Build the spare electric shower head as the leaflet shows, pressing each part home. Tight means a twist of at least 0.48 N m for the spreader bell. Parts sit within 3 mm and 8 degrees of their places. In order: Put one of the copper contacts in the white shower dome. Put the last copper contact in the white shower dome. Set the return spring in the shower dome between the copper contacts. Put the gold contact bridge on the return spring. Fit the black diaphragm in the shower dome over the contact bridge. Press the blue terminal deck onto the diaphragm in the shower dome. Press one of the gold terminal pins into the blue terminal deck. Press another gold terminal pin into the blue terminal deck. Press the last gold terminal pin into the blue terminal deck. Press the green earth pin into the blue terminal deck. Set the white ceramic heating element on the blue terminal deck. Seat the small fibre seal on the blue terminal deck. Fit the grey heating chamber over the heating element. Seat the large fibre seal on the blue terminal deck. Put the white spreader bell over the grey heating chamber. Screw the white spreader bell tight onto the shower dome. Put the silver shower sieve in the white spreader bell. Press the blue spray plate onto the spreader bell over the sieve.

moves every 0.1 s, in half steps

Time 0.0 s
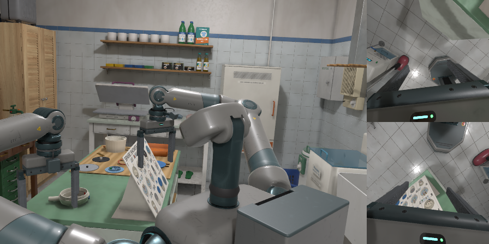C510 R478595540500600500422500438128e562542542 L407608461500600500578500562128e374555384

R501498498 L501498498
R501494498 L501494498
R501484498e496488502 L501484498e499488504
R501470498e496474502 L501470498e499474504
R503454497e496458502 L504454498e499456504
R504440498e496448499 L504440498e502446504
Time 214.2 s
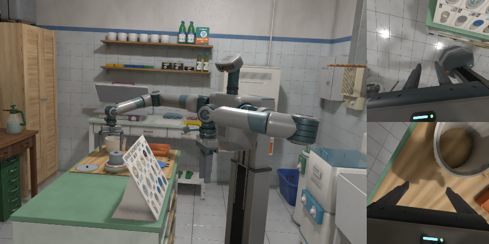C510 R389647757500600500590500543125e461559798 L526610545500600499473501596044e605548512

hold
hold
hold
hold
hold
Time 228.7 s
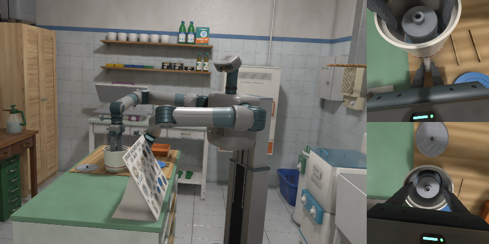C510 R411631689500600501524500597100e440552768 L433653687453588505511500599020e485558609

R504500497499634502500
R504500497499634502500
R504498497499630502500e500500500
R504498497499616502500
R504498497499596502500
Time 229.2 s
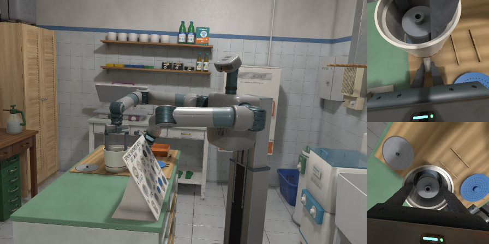C510 R411631689500600501592500540100e440553768 L433653687453588505511500599020e485559609

R504498497499562502500
hold
hold
hold
hold
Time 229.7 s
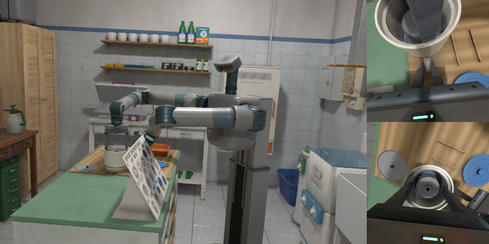C510 R411631689500600501599500514100e440553768 L433653687453588505511500599020e485559609

hold
hold
R503496499
hold
R503496499499500502493
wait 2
R503498499500500500500
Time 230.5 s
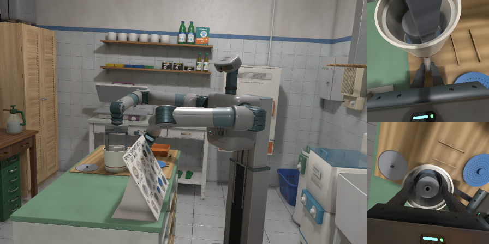C510 R411631689499600500599501514093e441553768 L433653687453588505511500599020e485558609

R503498499500494500500
R503498499500468500500
R503498499500434500500e499496497
R503498499500402500500
R503496499500380500500
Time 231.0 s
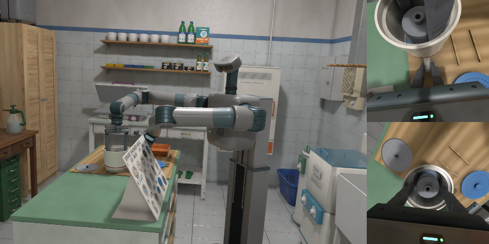C510 R411631689500600500587500549093e441552768 L433653687453588505511500599020e485558609

R503498499500370500500
R503498499500366500500
R503498499500364500500e500502500
R503496499500364500500
R503496499500364500500
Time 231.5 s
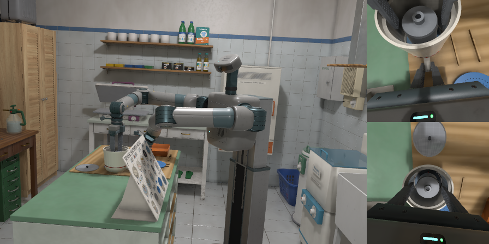C510 R411631689500600500511500599093e441553768 L433653687453588505511500599020e485559609

R504498497500364500500
R504498497500364500500e500502500
R503498499500364500500
R503496499500364500500
R503498499500364500500
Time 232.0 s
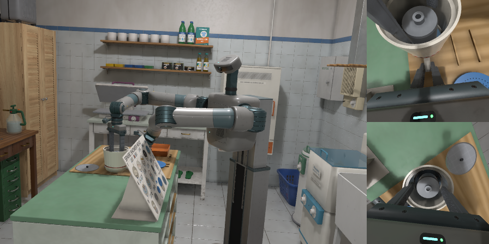C510 R411631689500600500425500566093e441553768 L433653687453588505511500599020e485559609

R503498499500364500500e497502496
R503498499500364500500
R503498499500364500500
R503500499500364500500
R503498499500364500500e499504497
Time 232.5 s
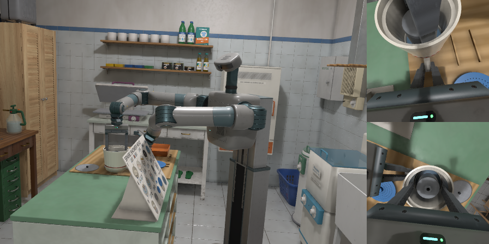C510 R411631689500600500403500476093e440554768 L433653687453588505511500599020e485558609

R503496499500364500500
R503496499500364500500
R503496499500364500500e499498497
R503498499500364500500
R503498499500364500500
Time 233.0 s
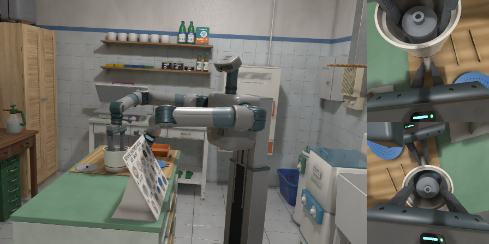C510 R411631689500600500464500407093e440554768 L433653687453588505511500599020e485558609

R503498499500362500500
R503498499500362500500e500502500
R504498502500364500500
R504496500502368501500
R503496499502382501500
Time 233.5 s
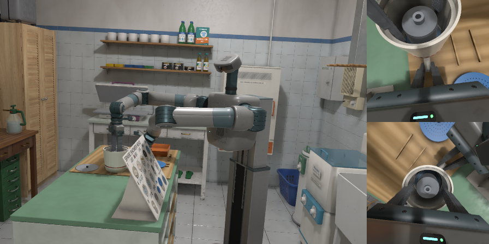C510 R412631689500600500555500417093e441554768 L433653687453588505511500599020e485559609

R503498499500402500500
R503498499500436500500
R503498499500466500510
hold
hold
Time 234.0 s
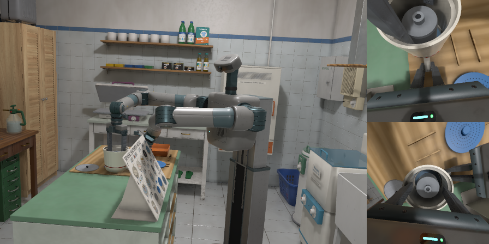C510 R411631689500600500581500442100e440555768 L433653687453588505511500599020e485559609

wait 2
R503502499
R503504499500506500500e499496497
R503504499500532500500
R504504497500566500500
R504504497500598500500
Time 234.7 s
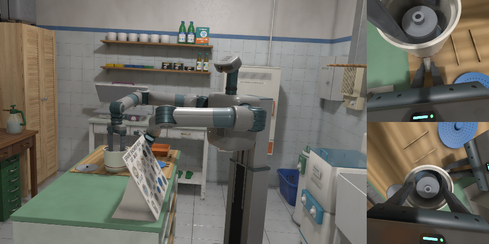C510 R411631689500600500568500426100e440554768 L433653687453588505511500599020e485559609

R504504497500620500500
R503504499500632500500
R503504499500636500500e499500497
R503504499500638500500
R504504497500638500500
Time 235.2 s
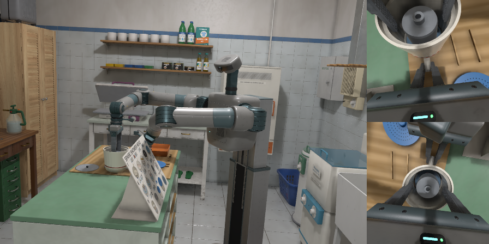C510 R411631689500600500483500401100e440554768 L433653687453588505511500599020e485559609

R504504497500638500500
R504504497500638500500
R504504497500638500500e500500500
R505502498500638500500
R505502498500638500500
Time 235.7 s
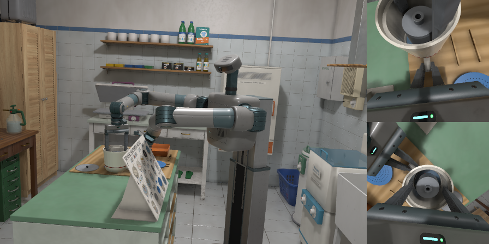C510 R411631689500600500414500449100e441554768 L433653687453588505511500599020e485559609

R504502497500638500500
R504502497500638500500
R504502497500636500500e497500496
R504502497500636500500
R504502497500638500500
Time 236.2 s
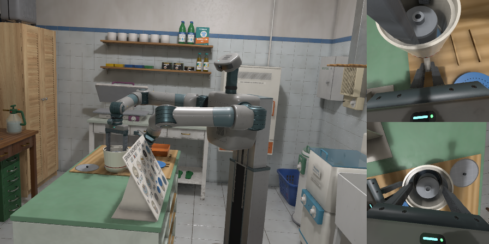C510 R411631689500600500413500550100e440554768 L433653687453588505511500599020e485558609

R504502497500638500500
R503502499500638500500e498502495
R503502499500638500500
R503502499500638500500
R504500497499638502500
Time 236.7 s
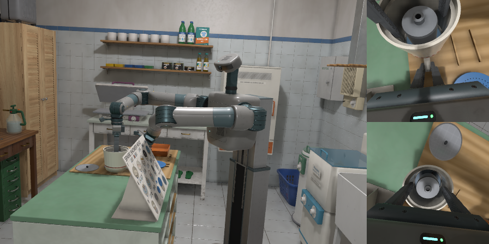C510 R411631689500600500482500598100e440554768 L433653687453588505511500599020e485558609

R504500497499638502500e499496497
R504500497499638502500
R503500499500636500500
R503500499500636500500
R503500499500634500500
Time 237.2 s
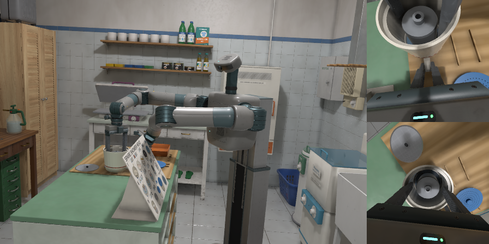C510 R411631689500600500576500565100e440553768 L433653687453588505511500599020e485558609

R504500497499620502500
R504500497499600502500e500498500
R504500497500564500500
R504500497500534500500
hold
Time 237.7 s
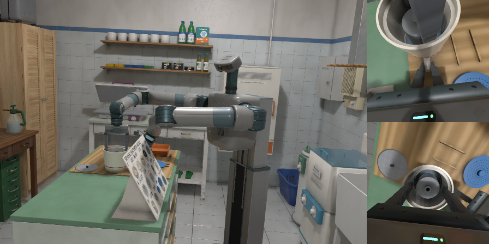C510 R411631689500600500599500517100e440553768 L433653687453588505511500599020e485558609

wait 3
R503498499
R503496499
hold
R503496499500500500493
hold
hold
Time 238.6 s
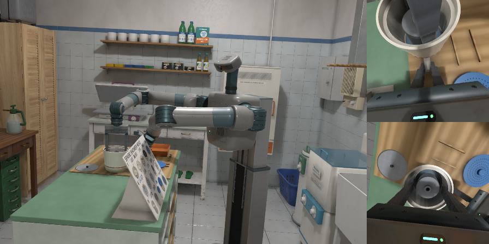C510 R411631689500600500599500515093e440553768 L433653687453588505511500599020e485558609

hold
R503498499499496502500
R503498499499466502500
R503498499500432500500
R503498499500398500500
R503498499500376500500
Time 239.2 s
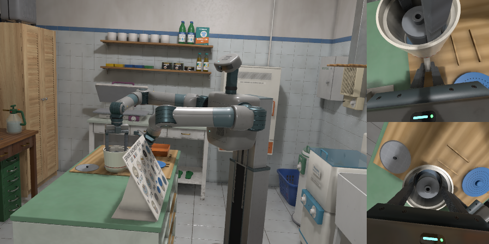C510 R411631689500600500590500543093e440553768 L433653687453588505511500599020e485558609

R503498499500366500500e500500500
R503498499502360501500
R503498499502360501500
R504496497500358500500
R503496499500360500500e500500500
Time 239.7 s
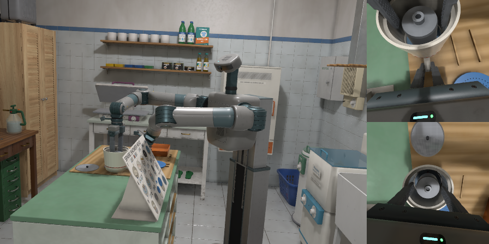C510 R411631689500600500525500597093e440554768 L433653687453588505511500599020e485558609

R503498499500360500500
R503498499500360500500
R503498499500362500500
R503498499500376500500
R503498499500396500500e500500500
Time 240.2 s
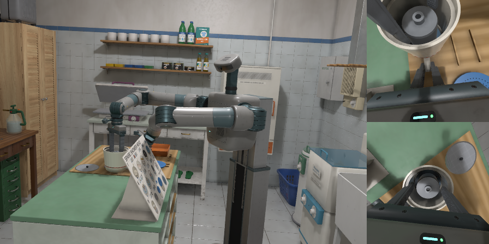C510 R411631689500600500427500569093e440554768 L433653687453588505511500599020e485558609

R504498500500432500500
R503498499500464500510
hold
hold
hold
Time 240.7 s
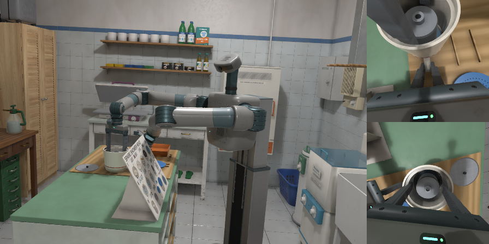C510 R411631689500600500410500544100e441554768 L433653687453588505510500599020e485558609

hold
R503500499
R503504499500506500500
R503504499500536500500
R504504497500570500500
R503504499500606500500
R503504499500628500500e500502500
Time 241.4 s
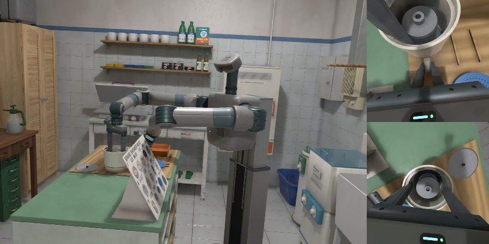C510 R411631689500600500427500569100e440554768 L433653687453588505511500599020e485559609

R503504499500638500500
R503504499500642500500
R503504499500642500500
R503504499500638500500e500500500
R504502497500618500500
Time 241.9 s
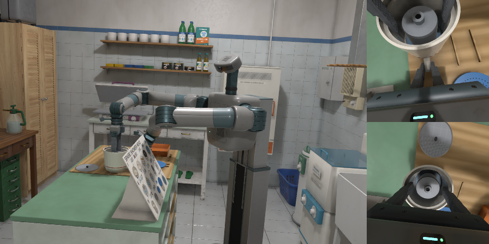C510 R411632689500600500516500599100e440554768 L433653687453588505511500599020e485559609

R504502497500594500500
R504502497500572500500
R504502497500558500500
R504502497500554500500
R504502497500552500500
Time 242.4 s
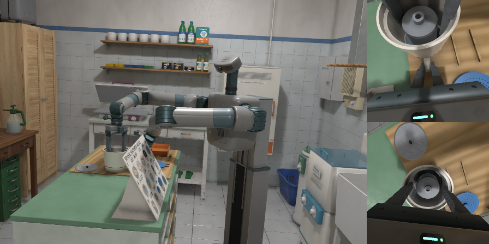C510 R411632689500600500561500579100e440554768 L433653687453588505511500599020e485559609

R503502499500552500500
R503502499500550500500
R503502499500538500500
hold
hold
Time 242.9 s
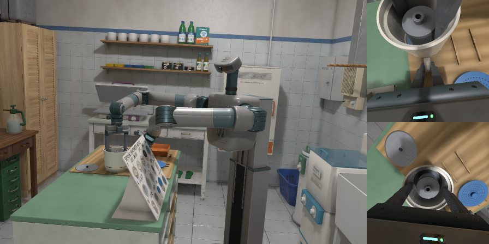C510 R411632689500600500582500558100e441554768 L433653686453588505512500599020e485559608

hold
hold
R504498497500502500500
R504496497500496500500
hold
hold
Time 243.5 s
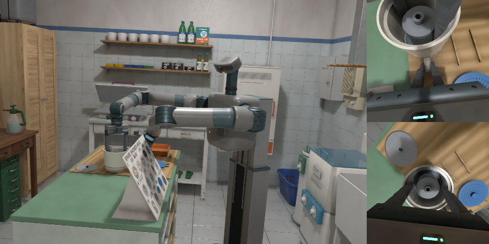C510 R411632689500600500581500559100e441554768 L433653687453588504510501599020e485559609

hold
R504496497500500500493 L502498501502502501524
hold
R503496499
R503496499500500500504
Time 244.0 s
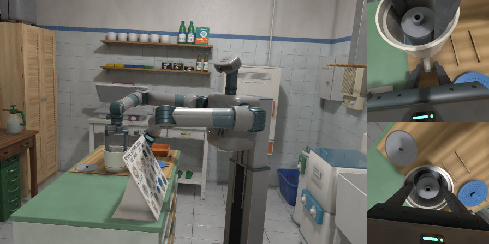C510 R411632689500600500581500559100e440554768 L433653687453588505511500599044e485559609

hold
hold
hold
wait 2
R503468499 L515474497
R500436500500500500460 L527450496
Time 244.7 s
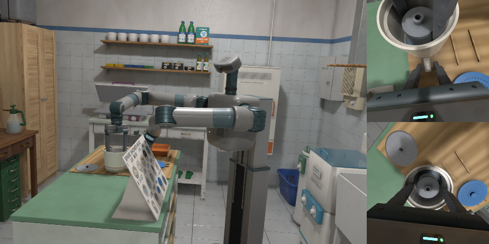C510 R411630689500600500581500559094e441554768 L434652687453588505511500599044e485558608

R491410500499500502460 L534428495
R476408503500500500460 L537416495
R440424507502500501486 L527398496499500497500
R405448509 L518382496499498497500
R379474511 L520370492500496496500
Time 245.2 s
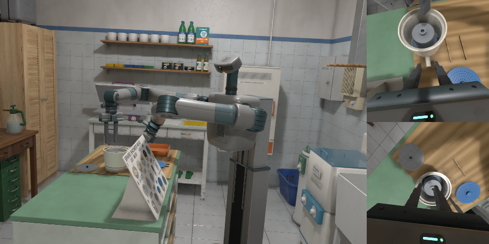C510 R400615690500600500581500559040e440548766 L439633686454588505510500599044e486546605

R369498512500500500500e481504442 L531366489501496494500
R371524513e478512434 L550366483501496494500
R378546512 L565372476501496494500
R394574512 L575382470501496494500
R413598510 L579394462502496492500
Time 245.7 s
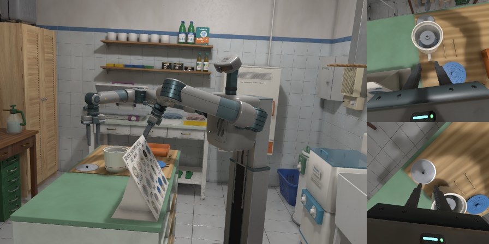C510 R376622692501600500581499559040e436550754 L449607682457590505507498600044e492527598

R437620507 L583408446500494491500
R459628505 L585422430501494489500
R478618502 L587438408501492489500
R490596502 L586452394502492488500
R498562499 L582464383502492488500e563478386
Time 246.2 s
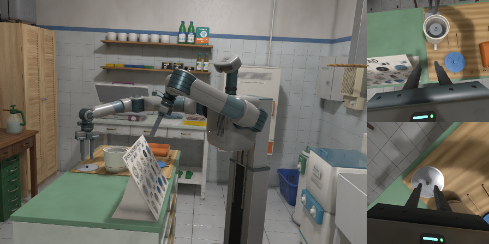C510 R368645693501600500581499559040e434563746 L466593666463593504503497600044e501516583

L581472378500492487500
R502510501 L578478374500492487500
L576484373500490487500
L574488369500490487500
R503498499 L572492368500490487500e594516382
